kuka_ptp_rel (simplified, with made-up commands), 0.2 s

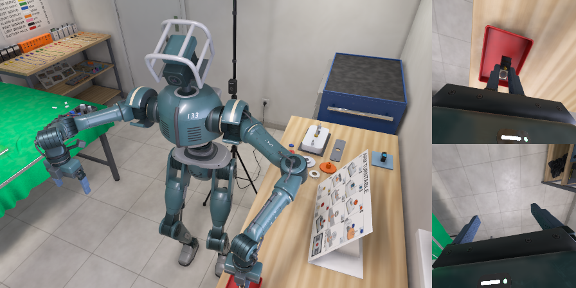R joints 89 44 -64 91 89 -115 46, 487 -252 312, 0 0 -100, 0 100 0, 110. L joints 88 54 -105 77 92 -74 21, 519 374 80, -1 1 -100, 4 100 0, 19. Torso joints 412. Base. Camera 989 476 1037, -74 -28 -61, -33 94 -3

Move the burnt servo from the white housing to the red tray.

L: PTP_REL {A1 -0.78, A2 -0.25, A3 -0.04, A4 -0.44, A5 -0.17, A6 0.74, A7 -0.12}
L: GRIP(0.2)
